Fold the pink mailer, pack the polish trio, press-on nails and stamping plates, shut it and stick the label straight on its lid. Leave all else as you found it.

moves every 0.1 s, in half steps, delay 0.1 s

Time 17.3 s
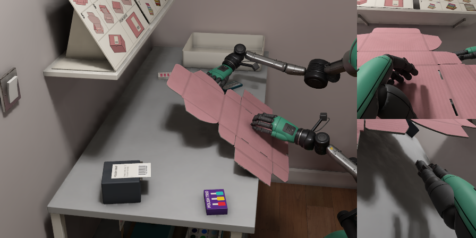C527 R527723730466591477446461425029t556604574i527643597m504654602r482642602l461620588e631700736 L570722668448544573571570508085t514506622i521405625m504406625r487403621l473405607e660733567

hold
hold
R498502500 Lr500505500
R496502499
R496504501
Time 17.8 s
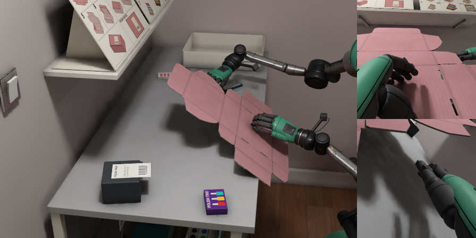C527 R527723730466591477446461425029t556604574i527643597m504654602r482642602l461620588e631700736 L570722668447544573571570509085t514506622i521405625m504406625r487404621l473405607e660733567

Lr499505501
Lr499505501
hold
hold
R499494485 Lr499506501
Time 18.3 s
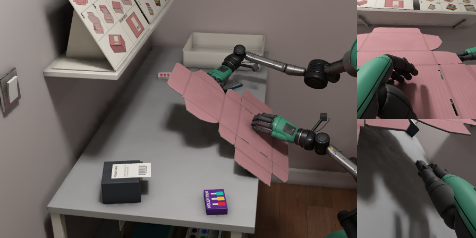C527 R526723730466591477447461425029t556604574i527643597m504654602r482642602l461620588e631700736 L570722668448544573571570509086t514506622i521405625m504406625r488404621l473405607e660733567

R501488469
R500486451
R495488435
R492492426
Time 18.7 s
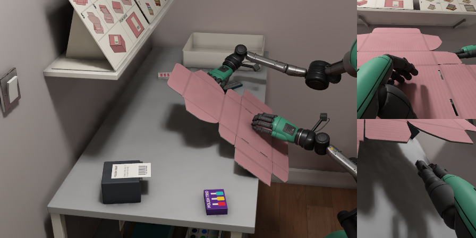C527 R527721724466591477446461425029t556604574i527643597m504654602r482642602l461620588e632702735 L570722668448544573571570509086t514506622i521405625m504406625r488405622l473405607e660733567

R490498425
R487500427 L494510500498500493500
R490502434 L491510502497500487500
R493504453500500500500 L489508501497500479500
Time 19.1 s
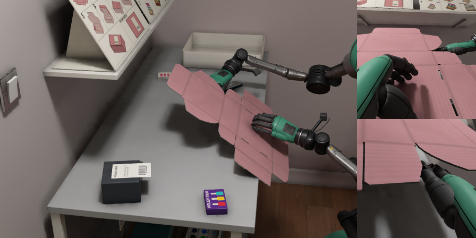C527 R524720706466591477446461425029t556604574i527643597m504654602r482642602l461620588e631706731 L569722668449546573573568508086t514506622i521405625m504406625r488405622l473405607e657732566

R498510473502498499500 L489510503495500470500
R501510486 L487510503494500466500
R504512491502498499500 L487512503493502463500
R508514494505498497500 L489514503493502463500t497501499r497503501e445482497
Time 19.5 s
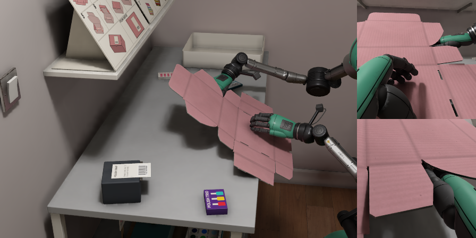C527 R524721701467592478447462424029t555604574i527643597m504654602r482642602l461620588e631706730 L568721669457555571583556507088t513509621i521405625m504406625r489406621l473405607e650730564

R508514494 L489514503493502463500e448482502
R508514494507498498500 L489516503493502461500t499500499r496503502e455482507
R508512494 L489516503493502461500t499500500e460482513
R512510495505498497500t503499500 L491518504495502464500t500498501r495504502e464484514
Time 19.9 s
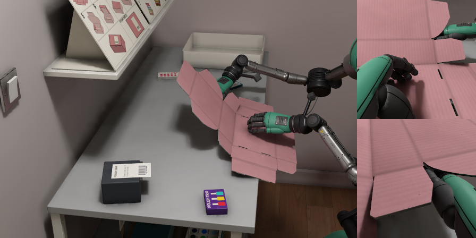C527 R526724701469593478447465423029t553605574i527643597m504654602r482642602l461620588e632707731 L567721669471567569593535505089t512509620i521405625m504406625r489405621l473405607e640727564

R516508494501496496500t504498500 L493518504496502468500t501496502
R525504490498496493500 L495518503498502477500t502496501r495506501
R536500488494496492500 L497518503499502485500t502496501
R544500488492498492500 Lr495507501
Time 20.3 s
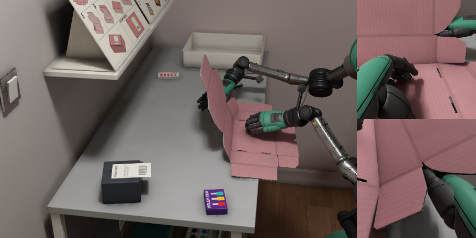C527 R530726699473593477447466422029t553604575i527643597m504654602r482642602l461620588e634708731 L566721669484573566598518504086t514507622i521405625m504406625r488403622l473405607e634724567

R546502491492498492500t505499499 L500518502t499497501
R546506491
R545510493500498500500t505499499 Lt497497500r496507501
R544512497509500504500 Lt497498500
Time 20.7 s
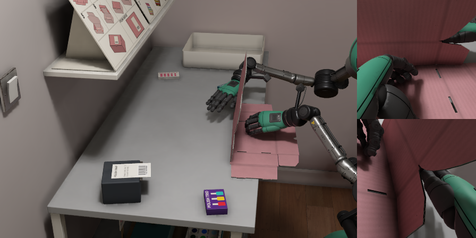C527 R539727697478593472446464424029t554604575i527643597m504654602r482642602l461620588e641710733 L566722669485573567599517503084t517505623i521405625m504406625r487404622l473405607e634724567

R539514501520500511500 Lt496497500r496508501
R531512501522498512500t505498500 Lt495496501
R520506501516498510500t505498500 Lt498497501r497507501
R510504500509500504500t506498500 Lt498497501
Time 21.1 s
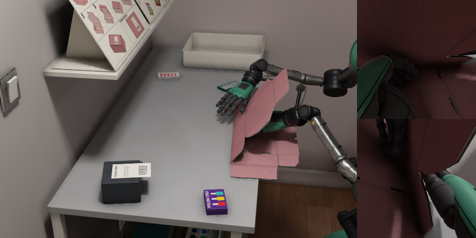C527 R547728697473594481448469421028t554605574i527643597m504654602r482642602l461620588e650710737 L566721669485573567599517503082t515503623i521405625m504407625r487404622l473405607e634724567

Rt506497500 Lt498496501m501497500
Lm501496500
Rt511496500r500503496 Lt498496501r497509501
R502506499501496502500t513495500 Lt498495500m501495499
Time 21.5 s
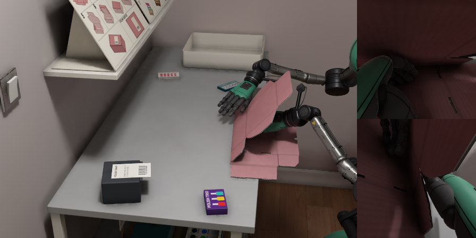C527 R548728697472595484447471420027t549606574i527643597m504654602r482642602l461621588e651710738 L567722669485573567599517503080t515502624i521405625m503408626r487404622l473405607e634724567

R495504497496496499500t513495500
R483502496489494495500t512495500 Lt497495500m501495499
R464498495483494492500t512495500 Lt497495501m501495499r497510501
R446492501483494492500t511495500
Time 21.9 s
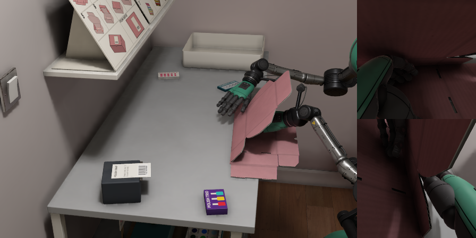C527 R547728697474595480448469421030t556604574i527643597m504654602r483642602l461621588e649710737 L567722669485573567599517503081t515502624i521405625m504405625r487404622l473405607e634724567

R427488519495498497500t506497501 Lt497494501m500501500r497510500
R420488540506502500500 Lt497493501m500503501
R437488565512506501500
R461490581513506499500t493503500 Lt497492501r497510501
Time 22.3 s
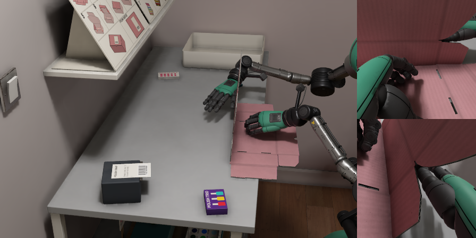C527 R533726700479594475448467421034t566599574i527643597m504654602r483642602l461621588e634707732 L566721669486573567599516503083t515503624i521405625m505404625r487405621l473405607e634724567

R493492595508504494500t491504500 Lt497491501
R518494601503502488500t491504500
R537508592503500488500 Lt497491501r498510501
R548522572504500491500
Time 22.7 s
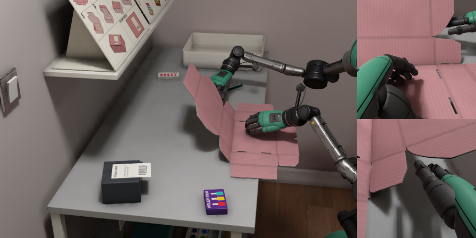C527 R531724719483597481444474421031t558602575i527643597m504654602r483642602l461621588e629700736 L566721669486573567599516503082t515503624i521405625m505406626r487405621l473405607e634724567

R548530547506500493500 Lt497490501
R539530524505500495500
R522520510
Lt496490500r498511502
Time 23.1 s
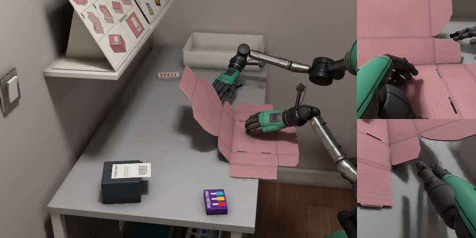C527 R541729730488598484443480420030t556604575i527643597m504654602r483642602l461621588e637699740 L566721669486573567599516503082t515502624i521405625m505406626r487404621l473405607e634724567

Lt496489500
hold
R500504500
R505512495
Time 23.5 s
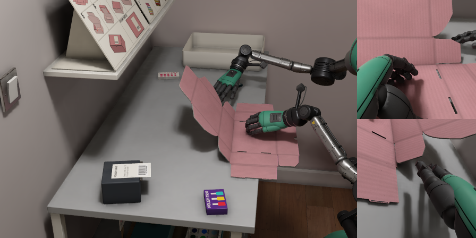C527 R542730731488598484443480420030t556604575i527643597m504654602r483642602l461621588e638700741 L567721669485573567599517503082t515502624i521405625m505406626r487404622l473405607e634724567

R513520491498500500500 Lt496488501r498512501
R518524478495502503500
R522524468492504506500
R532512469490502506500 Lt496487501
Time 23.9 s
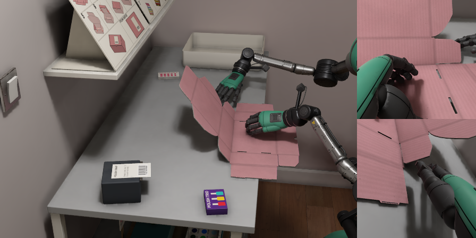C527 R545733728487598483443478421030t556604575i527643597m504654602r483642602l461621588e642702741 L566721669485573567599517503082t515502624i521405625m505406626r487404622l473405607e634724567

R541496475491500504500
R547484477493496504500 Lr499512500
R547478475495490503500
R541478467498486500500 Lt496486501
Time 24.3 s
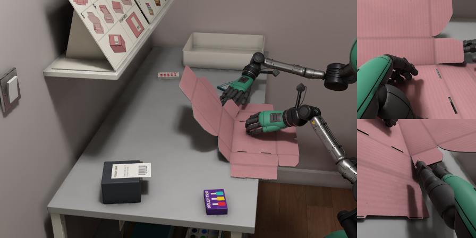C527 R553733722482596477444471423030t556604575i526643597m504654602r483642602l461621588e653706741 L567721669485573567599517503082t515502624i521405625m505406626r487405622l473405607e634724567

R532484461500482498500i501501499
R526490455500480500500i502501499
R516496452500480500500 Lr498510501
R499500452500482500500i503500499
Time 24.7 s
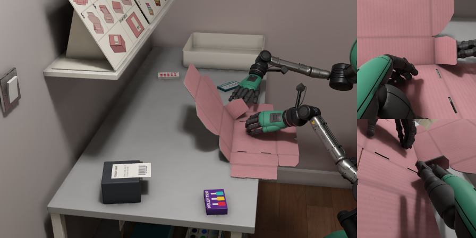C527 R561729713485596475453470417030t556604575i525643597m504654602r483642602l461621588e657707742 L567721669486573567599516503081t515502624i521405625m505406626r488406621l473405607e634724567

R484504455499482498500i501500500m501500500
R481506462499486498500
R484506473500492500500i499500500 Lt495486500
R491504487 Lr497509501
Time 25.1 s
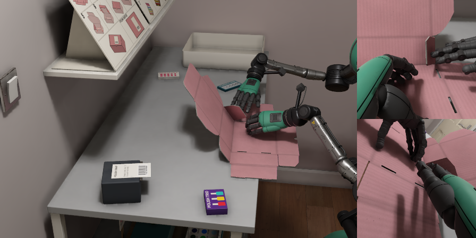C527 R560729704489596473464470412030t556604575i528644596m504653602r483642602l461621588e652707740 L567721669486573567599516503081t515501624i521405625m505406626r488406621l473405607e634724567

hold
hold
hold
hold
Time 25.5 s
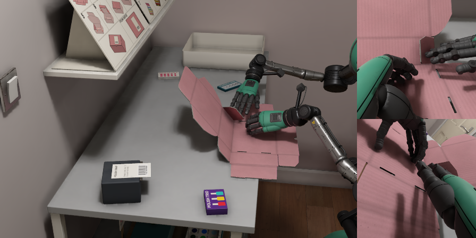C527 R559729702489595473465470411030t556604575i527643596m505653602r483642602l461621588e650707740 L567721669486573567599516503081t515501624i521405625m505406626r488406622l473405607e634724567

R501490504502500499500
R506474510505498497500 Lr498509501
R511456515507494498500
R514444518509494496500 Lt496485501
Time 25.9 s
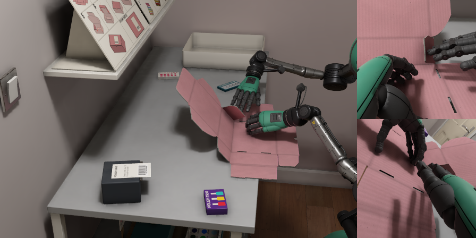C527 R560725703490596475466473410030t556604575i527643596m505653602r483642602l461621588e650706741 L567721669486573567599516503081t515501624i521405625m505406626r488406622l473405607e634724567

R514440520509494496500 L496516501r497508501
R514444520509494496500 L496514501
R509460515505494495500 L496502499499500498500
R504476507503496497500 L499488498496502499500
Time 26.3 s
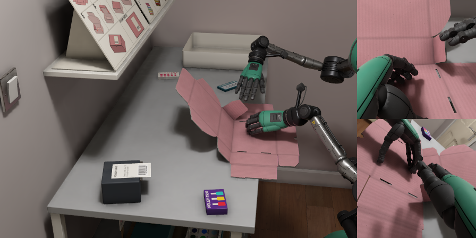C527 R564713708493598481470479407030t556604575i527643596m505653602r483642602l461621588e649700745 L567721669486573567599516503079t514500625i521405625m505406626r487405622l473405607e634724567

R501490504 L507482489491508502500
L518482484486516507500t501504500r500499500
L528490478481520510500t503512499r501494499
L531496475479524511500t504512499r501493499
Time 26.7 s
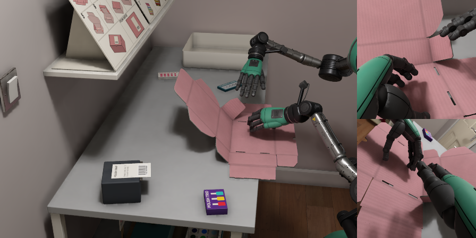C527 R564710709494598481471480406030t556604575i527643596m505653602r483642602l461621588e648698746 L569719666489578561598519494070t512490625i521405625m505406626r485412623l472405607e631722565

L529498474476526513500t502508499r502495499
L531498475476526513500t501504500
L531498475477526511500
R500500498 L531500473477524511500
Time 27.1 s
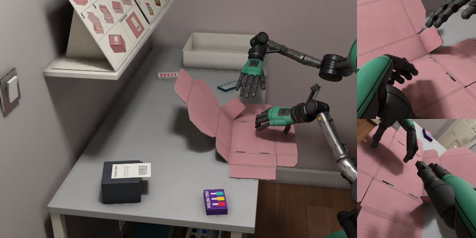C527 R564711708494598481471480406030t556604575i527643596m505653602r483642602l461621588e648698746 L576718660491587549593526472080t515501624i521405625m505406626r487406621l472405607e629718556

R499504487502498500500 L531500475476524513500e485472461
R498508475504496499500 L531498475476526513500
R496516452507492498500 L531498475477526511500
R494524433509488498500 L533500473477526511500
